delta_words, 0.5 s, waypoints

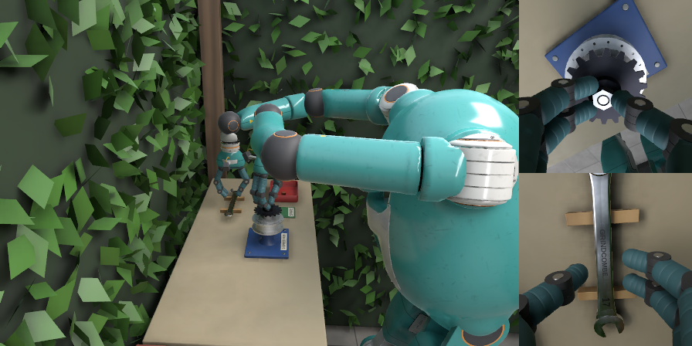R -97 596 1267, 0 100 -1, -100 0 7, 28, tips 0 -23 145, 12 22 147, -12 22 147. L 19 518 1038, -1 100 -3, 65 2 76, 10, tips 0 13 145, 12 -14 147, -12 -15 147. Base. Camera 652, 0 39 92, 100 1 0

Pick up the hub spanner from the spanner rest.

R right 0 cw 1 open 1t500499500i500500500m500500500 L right 2 near 2 cw 58 close 10t500487495i500511496m500512496 B500500500
